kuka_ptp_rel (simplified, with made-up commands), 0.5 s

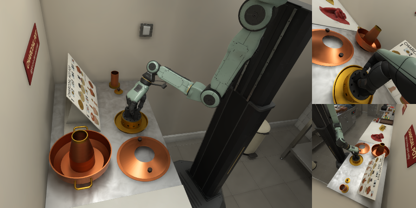R joints 61 1 96 37 -88 -77, 383 -278 113, 1 0 -100, 95 31 1, 15, tips 19 33 149, 20 80 150, 8 54 76, -13 51 67. Torso joints 829. Camera 824 536 942, -44 -63 -63, -87 47 14

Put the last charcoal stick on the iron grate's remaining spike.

PTP_REL {A1 -0.01, A2 0.18, A3 3.76, A4 0.00, A5 -3.14, A6 2.38}
GRIP(21.9)
SET_thumb({thumb_x -0.2, thumb_y -6.1, thumb_z 0.2})
SET_index({index_x -1.2, index_y 6.0, index_z 0.2})
